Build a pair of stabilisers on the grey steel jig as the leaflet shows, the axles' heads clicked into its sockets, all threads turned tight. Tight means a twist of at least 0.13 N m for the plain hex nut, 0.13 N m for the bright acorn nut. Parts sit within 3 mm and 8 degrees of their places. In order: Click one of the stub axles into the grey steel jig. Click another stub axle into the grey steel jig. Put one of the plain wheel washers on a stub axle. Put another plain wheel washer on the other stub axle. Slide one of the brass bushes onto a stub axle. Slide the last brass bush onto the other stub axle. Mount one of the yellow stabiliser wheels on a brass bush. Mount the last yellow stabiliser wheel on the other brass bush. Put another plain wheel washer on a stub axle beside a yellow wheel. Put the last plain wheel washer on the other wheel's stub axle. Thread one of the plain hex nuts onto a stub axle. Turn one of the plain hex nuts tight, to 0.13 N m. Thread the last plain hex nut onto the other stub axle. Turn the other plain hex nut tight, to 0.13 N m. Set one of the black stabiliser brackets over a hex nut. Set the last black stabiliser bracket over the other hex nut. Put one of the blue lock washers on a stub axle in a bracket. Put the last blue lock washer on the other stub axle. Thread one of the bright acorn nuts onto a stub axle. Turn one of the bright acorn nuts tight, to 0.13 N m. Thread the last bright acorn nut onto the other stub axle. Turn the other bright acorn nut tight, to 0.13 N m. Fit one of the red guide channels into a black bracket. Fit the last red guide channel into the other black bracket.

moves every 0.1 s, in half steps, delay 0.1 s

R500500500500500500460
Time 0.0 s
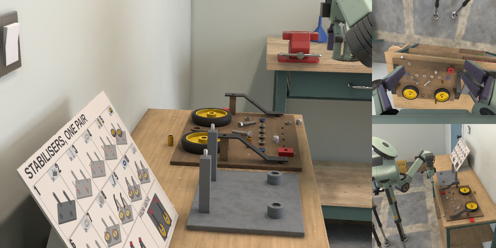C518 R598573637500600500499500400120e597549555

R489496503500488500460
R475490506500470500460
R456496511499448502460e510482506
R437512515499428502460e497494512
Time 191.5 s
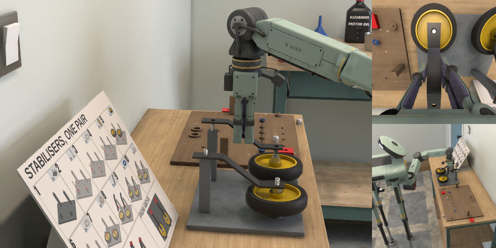C518 R532605566500600500488500401027e605569519

R500508500
hold
hold
hold
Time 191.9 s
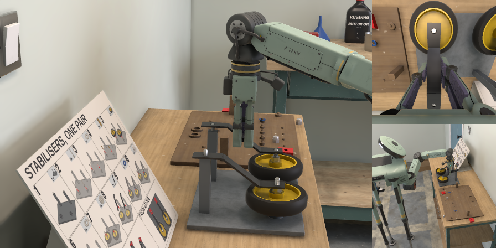C518 R532607566500600499487499401027e605570519

R500510500
R500520500
R500516500
R500506500
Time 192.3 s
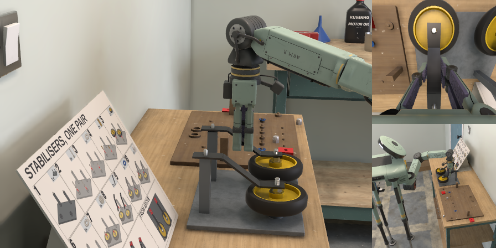C518 R532610566500600499487499401027e605571518

hold
hold
R500502500501500498513
hold
R500502500500500500500
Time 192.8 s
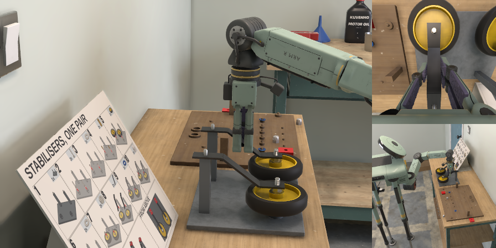C518 R532610566500600500487500401027e605571518

hold
hold
hold
R500488500
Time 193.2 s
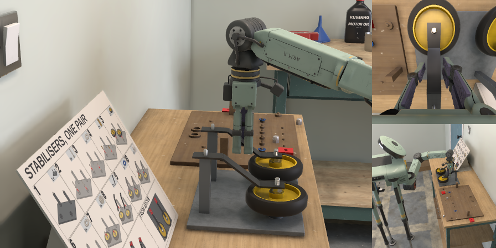C518 R532610566500600500487500401040e605571518

R500468500
R500450500
R500438500
R509446520500486500489
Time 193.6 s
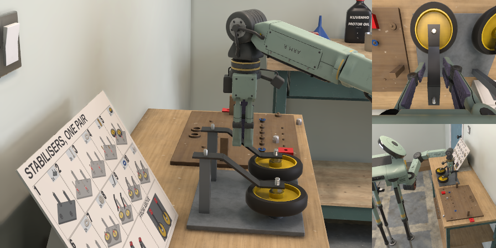C518 R532604566500600500487500401040e605569519

R524468557500464500500
R535496592500444500500
R541522609500432500500e493456526
R542540612501430498500e478478524
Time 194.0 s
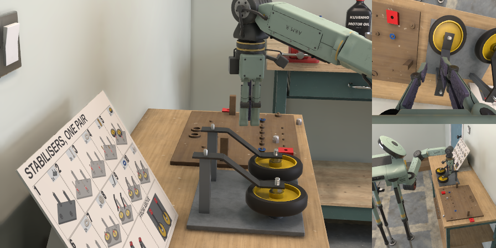C518 R536597577500600500511500401029e604561523

R543550610501430498500e464500525
R542562608502432501500e450524524
R539570601502436501500e446532523
R532578585503446499500e443542524
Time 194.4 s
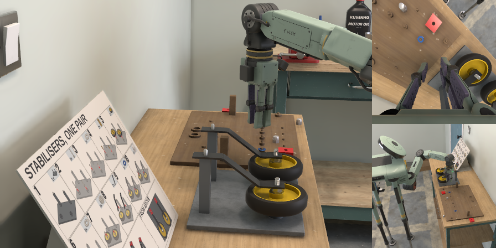C518 R544607600500600499558499419029e597560528

R521580557503464499500e459536517
R513564532502480501500e479522508
R506534513
R501514503
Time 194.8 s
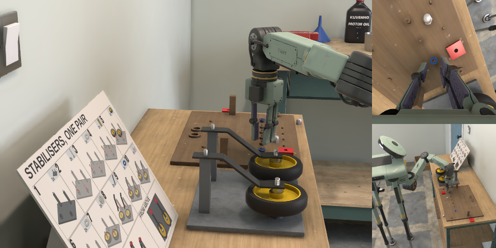C518 R549623614500600499579500439029e587566532

hold
hold
hold
hold
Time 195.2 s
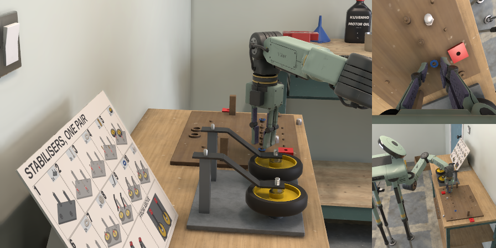C518 R549624614500600500579500439029e587566532

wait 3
R500498500500476500500
R500496500500452500500e498504499
R500496500500432500500e496508500
R500498500501422498500e500500500
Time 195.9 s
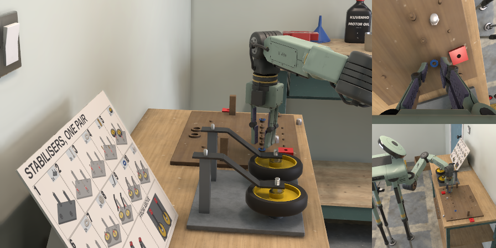C518 R549624614500600500588500453029e587566532

R500498500500418500500e498506499
R501498498500416500500
R500498500500418500500e502496501
R500498500500418500500e498504499
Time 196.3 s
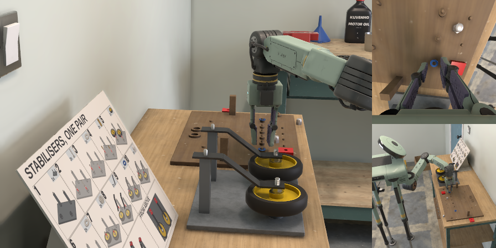C518 R549624614500600500599500510029e587567532

R502500501500420500500
R501502498500430500500
R501504498500456500500
R500506500
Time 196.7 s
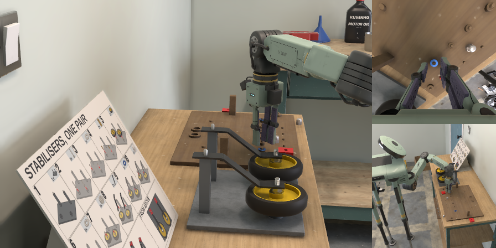C518 R549623614500600500578500563029e588565532

hold
R500502500
R500500500500500500500
hold
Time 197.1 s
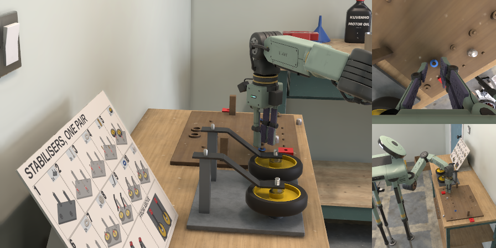C518 R549624614500600500573500568029e588564532

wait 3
R500508500
R500514500
R499516502
R499516502
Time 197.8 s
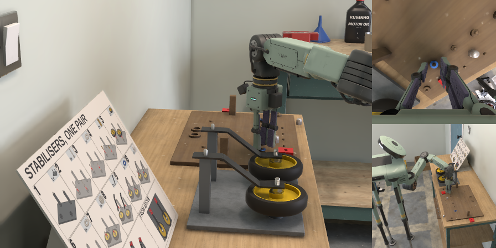C518 R549626614500600500573500568029e588565532

R500514500
R501510498500500500485
hold
R500502500
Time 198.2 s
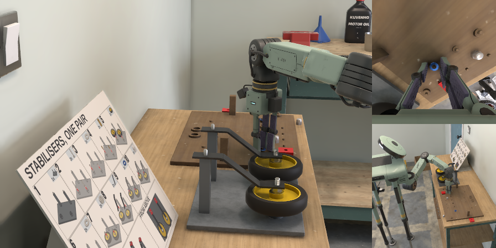C518 R549629614500600500573500568026e588566532

hold
hold
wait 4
R500496500
R500490500
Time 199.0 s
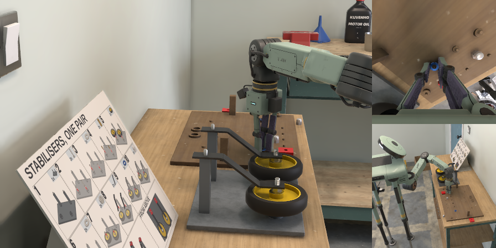C518 R549629614500600500573500568018e588566532

R500480500
R499468495
R497450470e522494483
R494436440e541494467
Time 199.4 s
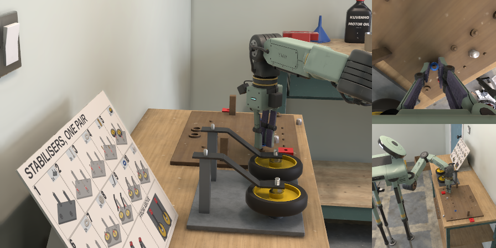C518 R549625614500600500573500568018e589564532

R495438412
R495448394
R492458383
R491464380
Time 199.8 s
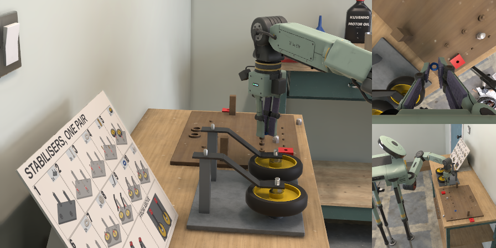C518 R548612597500600501573500568018e600564523

R491468380
R491472377
R491476380
R492478375e559496480
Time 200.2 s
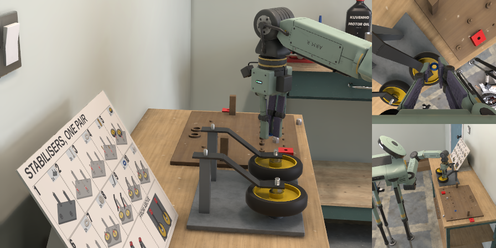C518 R547605571500600501573500568018e614567515

R492482375e561482488
R492484378e547488491
R491490377
R490496379
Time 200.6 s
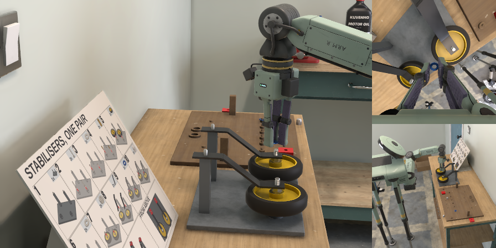C518 R546600545500600501573499568018e626566512

R492508394e520506494
R494518421e523488500
R497518456e515486502
R499512483
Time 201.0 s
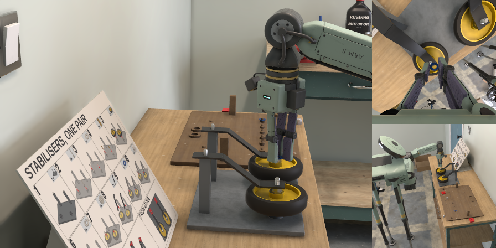C518 R545602523500600501573499568018e631567511

hold
hold
hold
hold
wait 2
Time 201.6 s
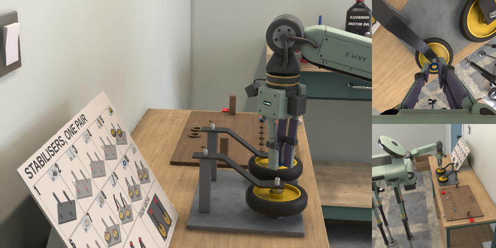C518 R545603521500600500573500568018e632566511

hold
R500514500
R500528500
R500534500
R500528500
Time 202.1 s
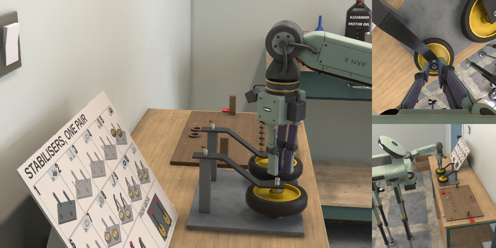C518 R545607521500600500573500568018e632567511

R502520501
R500514500
hold
hold
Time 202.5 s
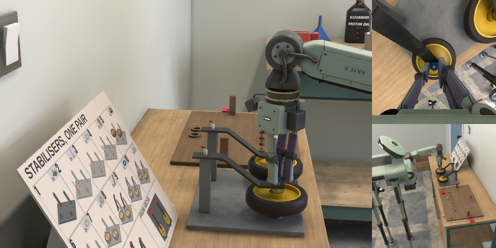C518 R545611521500600500573500568018e633570510

R500500500
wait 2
R500506500
R500510500
R500508500
hold
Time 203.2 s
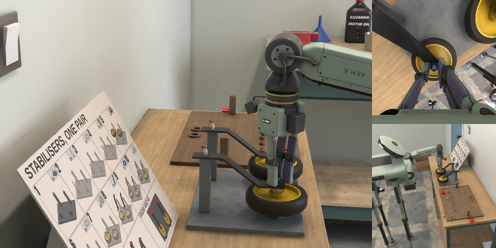C518 R545612521500600500573500568018e633570509

hold
R500500500500500500510
R500500500500500500508
hold
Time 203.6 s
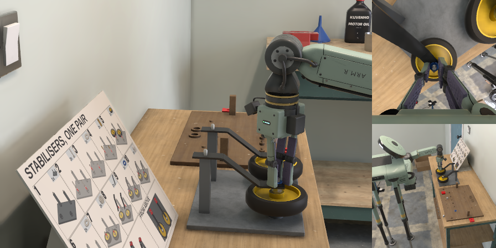C518 R545612521500600500573500568020e633571509

hold
R500496500
R500478500
R502462508
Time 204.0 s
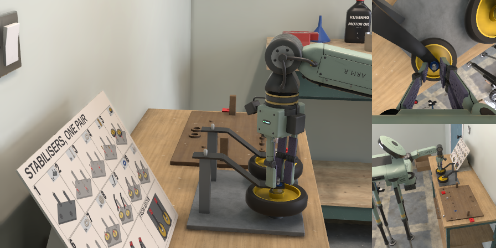C518 R545612521500600500573500568026e633570509

R504462547
R509470590500500500503
R511484619
R512492629
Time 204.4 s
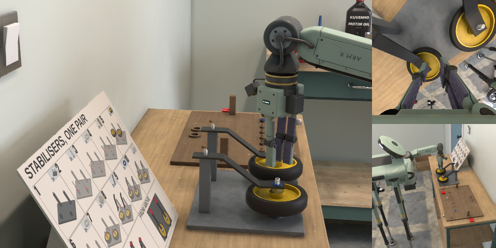C518 R546605534500600500573500568028e631566511

R514500630
R515504633
R514506635
R513508632e435498521
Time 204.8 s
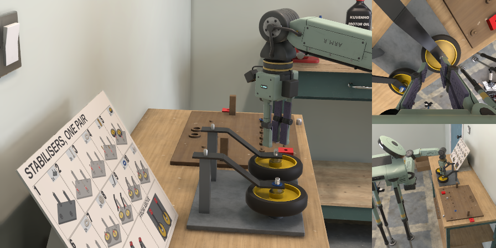C518 R548605562500600499573501568029e625561515

R513508632e425504527
R513510632e415512532
R513510632e410508544
R513512632e408502554
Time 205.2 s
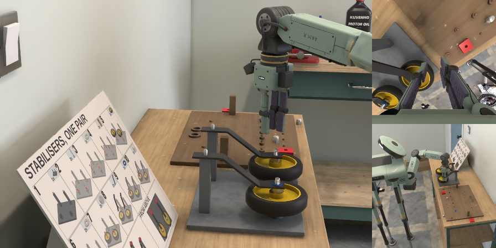C518 R550606590500600499573501568030e610560520

R513512632e403510563
R513514632e408504575
R513516632e413504585
R512514629e413514592
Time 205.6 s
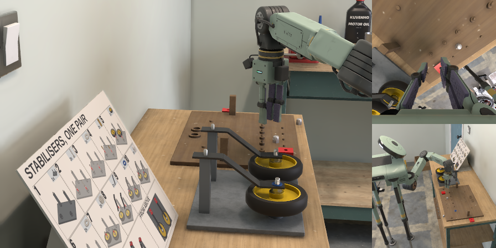C518 R552609618500600499573500568029e589561534

R512516629e422508600
R511520631e433502607
R512522629e435520615
R512524629e443526617
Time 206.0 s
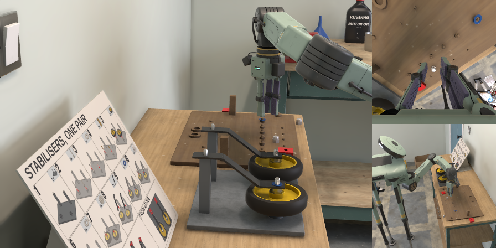C518 R555613646500600499573500568029e572562555

R511528631e457518621
R511530624
R510538607
R507544581
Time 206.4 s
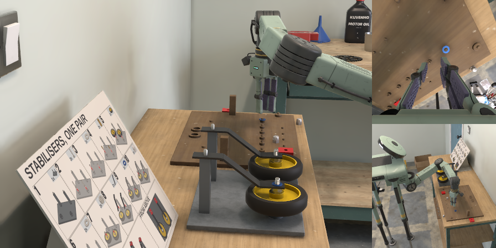C518 R557619673500600499573500568030e561565581

R501534545
R499516513
R498506499
hold
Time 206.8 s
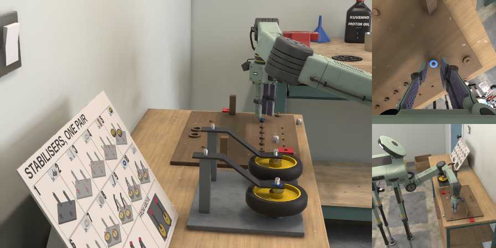C518 R557625681500600500573500568029e559568591

hold
hold
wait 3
R498506499
R498512499
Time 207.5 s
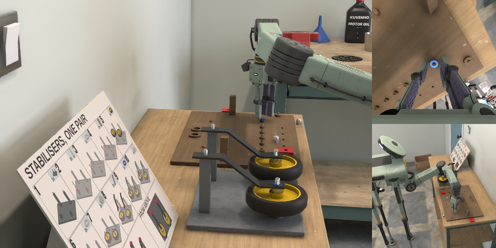C518 R557625681500600500573500568029e559568591

R500514500
R500512500
R500510500
R500508500500500500485
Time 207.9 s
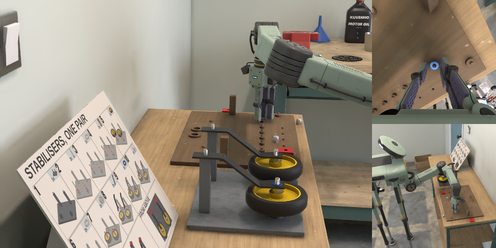C518 R557628681500600500573500568030e559569590

hold
hold
R500500500
hold
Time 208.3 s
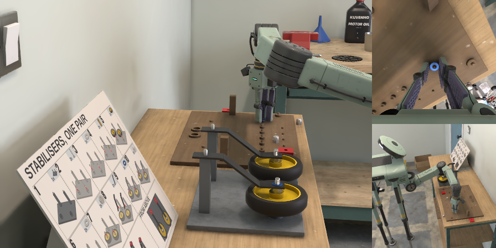C518 R557629681500600500573500568019e559570590

hold
R500500500500500500495
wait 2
R500496500
R500490500
R500480500
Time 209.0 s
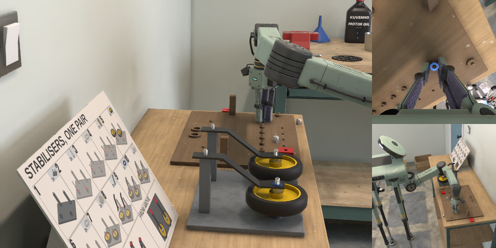C518 R557628681500600500573500568018e559570590

R500470496
R497454470
R494442438
R492444409
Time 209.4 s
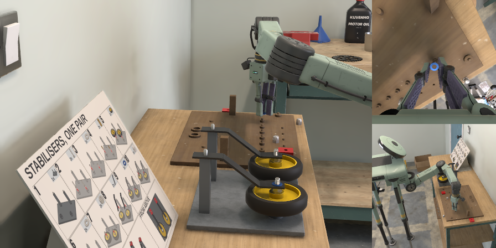C518 R557622678500600500573500568018e560566588

R490452393
R490462386
R491470384e532504398
R490474382e536512398
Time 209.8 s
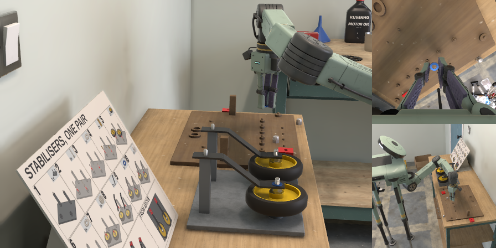C518 R556611657499600501573500568018e566563568

R490474379
R490476379
R490480382
R490482379
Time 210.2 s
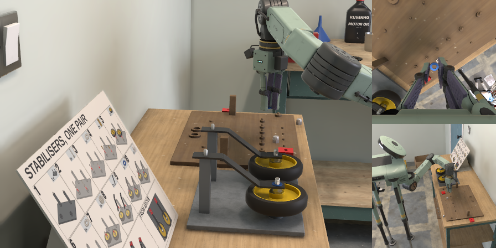C518 R554606632499600501573500568018e576565546

R489484381e575496419
R490486379e581494425
R491486377e589490430
R490488379e589494439
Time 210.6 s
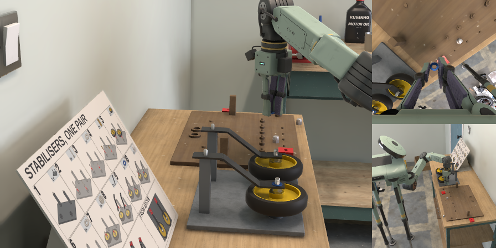C518 R553602606500600500573500568018e591566528

R490490379e582498450
R489494376e587492457
R489500383e576500464
R491508399e562506472
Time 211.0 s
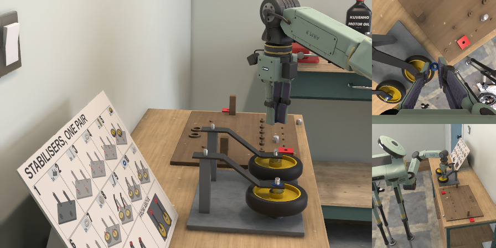C518 R551600581500600501573499568018e610566517

R492518420e553496483
R495518455e535488493
R498510485
R500504500
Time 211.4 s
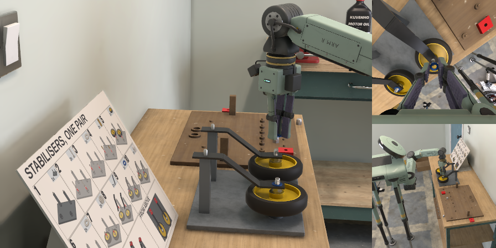C518 R550603563500600501573499568018e622565513

hold
hold
hold
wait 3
R498514499
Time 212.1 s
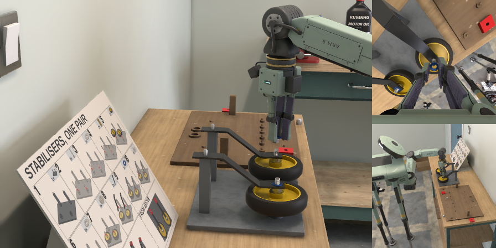C518 R550603563500600500573500568018e622565513

R498528499
R500532500
R502528501
R500520500
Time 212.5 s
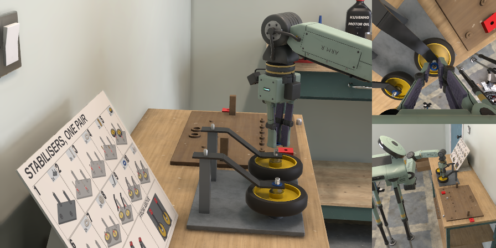C518 R550608563500600500573500568018e622567513

R500514500
R500508500
hold
hold
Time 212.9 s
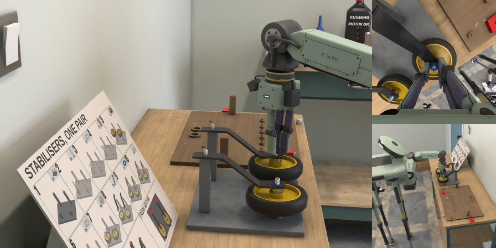C518 R550611563500600500573500568018e622569512

hold
R500504500
R500510500
hold
hold
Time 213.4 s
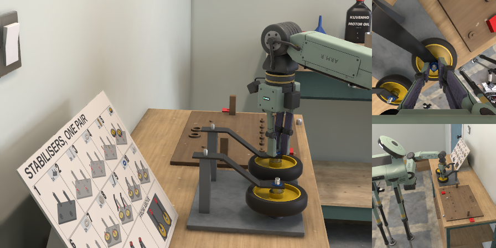C518 R550612563500600500573500568018e622570512

R500500500
hold
R500500500500500500510
R500500500500500500508
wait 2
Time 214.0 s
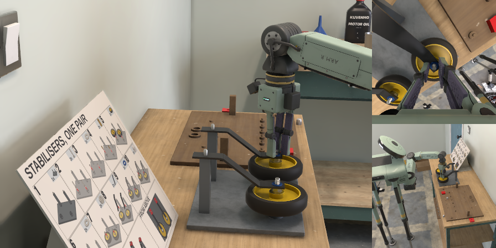C518 R550612563500600500573500568024e622570512

R500496500
R500478500
R500462507500496500500
R507460542500478500500
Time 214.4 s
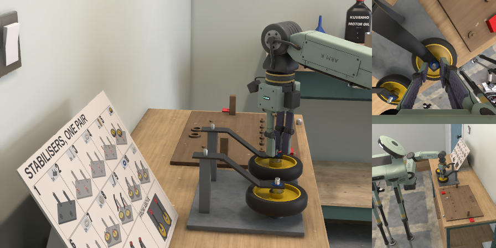C518 R550611563500600500573500568026e622569512

R514470581500456500500
R519488610500442500500e463448538
R522502626500434500500e433482537
R523514631500430500500e412504540
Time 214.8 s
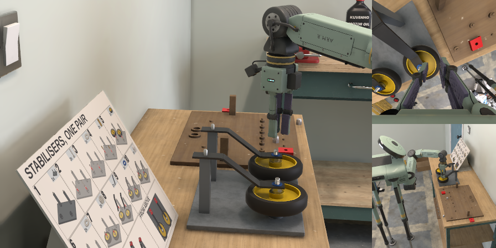C518 R552604578500600500552500585026e618559517

R521522630501428498500e406510546
R521526630503428499500e405508557
R522530626502432501500e405512564
R521538623502434501500e404520573
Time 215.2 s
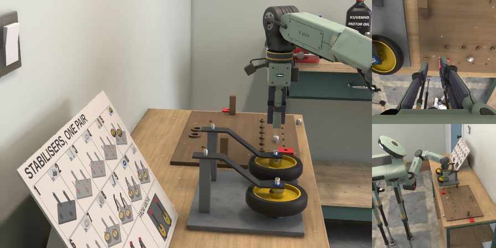C518 R556608606500600499503501600026e598560527

R520546620503436499500e406530581
R518552598503448499500e423536568
R511554570502462501500e449524553
R506538536502480501500
